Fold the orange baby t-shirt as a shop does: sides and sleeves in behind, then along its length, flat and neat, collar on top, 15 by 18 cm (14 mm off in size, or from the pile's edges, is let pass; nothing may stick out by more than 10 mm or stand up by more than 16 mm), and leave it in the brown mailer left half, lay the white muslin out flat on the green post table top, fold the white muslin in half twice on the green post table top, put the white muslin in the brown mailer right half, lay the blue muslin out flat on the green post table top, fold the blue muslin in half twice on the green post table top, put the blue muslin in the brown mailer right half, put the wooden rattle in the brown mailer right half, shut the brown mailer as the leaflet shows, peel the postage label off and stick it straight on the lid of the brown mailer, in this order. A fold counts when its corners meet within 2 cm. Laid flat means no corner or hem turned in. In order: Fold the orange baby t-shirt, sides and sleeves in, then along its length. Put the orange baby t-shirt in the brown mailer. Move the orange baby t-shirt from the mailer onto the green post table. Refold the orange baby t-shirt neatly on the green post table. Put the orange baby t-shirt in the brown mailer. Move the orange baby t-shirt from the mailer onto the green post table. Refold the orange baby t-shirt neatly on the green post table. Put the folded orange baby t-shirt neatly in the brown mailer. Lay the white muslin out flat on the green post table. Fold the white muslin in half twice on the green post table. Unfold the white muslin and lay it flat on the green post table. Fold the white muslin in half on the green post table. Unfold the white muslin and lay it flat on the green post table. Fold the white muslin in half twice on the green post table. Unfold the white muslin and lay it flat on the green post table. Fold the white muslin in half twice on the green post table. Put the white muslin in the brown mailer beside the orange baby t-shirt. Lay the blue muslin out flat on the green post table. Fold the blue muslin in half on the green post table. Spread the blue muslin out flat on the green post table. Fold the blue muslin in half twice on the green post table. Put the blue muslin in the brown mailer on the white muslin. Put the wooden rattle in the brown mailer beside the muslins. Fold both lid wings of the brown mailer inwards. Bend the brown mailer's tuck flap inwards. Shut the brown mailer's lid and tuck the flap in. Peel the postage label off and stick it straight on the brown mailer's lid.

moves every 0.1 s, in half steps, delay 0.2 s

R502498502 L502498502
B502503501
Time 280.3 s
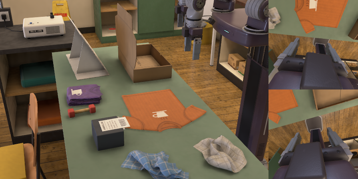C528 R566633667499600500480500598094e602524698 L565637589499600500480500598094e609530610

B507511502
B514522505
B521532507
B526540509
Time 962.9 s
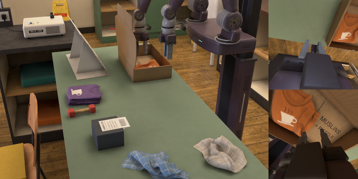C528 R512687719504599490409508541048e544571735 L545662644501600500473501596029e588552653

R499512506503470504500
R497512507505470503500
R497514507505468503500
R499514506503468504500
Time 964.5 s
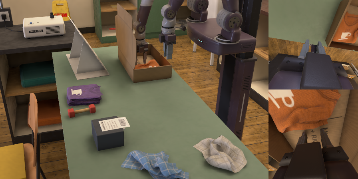C528 R510704719501600501404501473048e538584729 L545662644501600500473501596029e588552653

R505498485
R505498485
R505498485
R505498485
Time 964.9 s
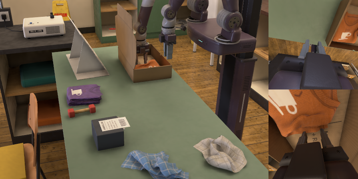C528 R511704716501600501404501473048e539584727 L545662644501600500473501596029e588552653

R507500484
R507500484
R505498485
R506498487
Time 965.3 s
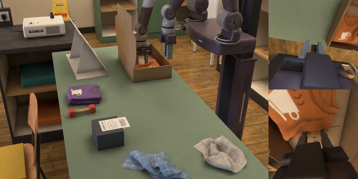C528 R513704712501600501404501473048e540584725 L545662644501600500473501596029e588552653

R504498491
hold
hold
hold
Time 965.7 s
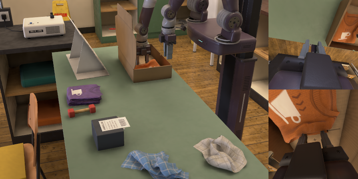C528 R513704710501600501404501473048e541584723 L545662644501600500473501596029e588552653

R500494502
R500486502
R498474502
R499464504
R503456504
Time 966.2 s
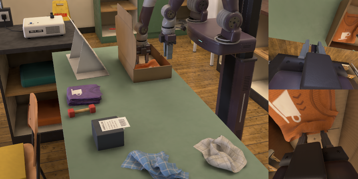C528 R512701710501600501404501473048e541582724 L545662644501600500473501596029e588552653

R502450500500500500497
R504460489
R506474477
R505482473500500500500
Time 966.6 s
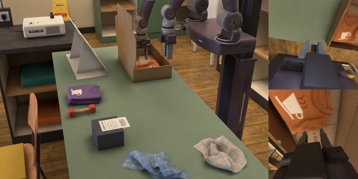C528 R513691710501600500404501473045e545575725 L545662644501600500473501596029e588552653

R505486473500500500497
R507496472
R507508472
R506518480
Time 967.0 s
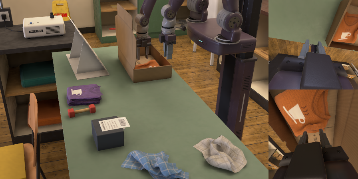C528 R514689703501600501404501473042e547574722 L545662644501600500473501596029e588552653

R502524491
R502526498
R501530504
R498528511
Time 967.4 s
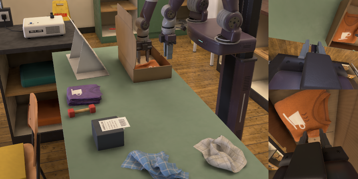C528 R514694700501600501404501473042e546578719 L545662643501600500473501596029e588552653

R497524517
R498520523
R496518523500500502497
R499512514
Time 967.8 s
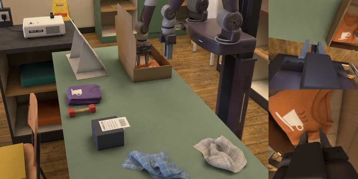C528 R513700704501600501404501473042e543582720 L545662643501600500473501596029e588552653

hold
hold
hold
R500488502
R500476502
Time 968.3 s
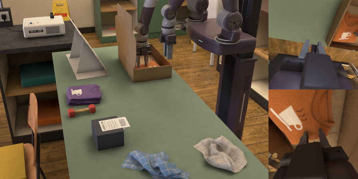C528 R513702705500600501404501473039e542583721 L545662644501600500473501596029e588552653

R502462502
R506456501500502500500
R506466501500506500500
R504482501500510500500
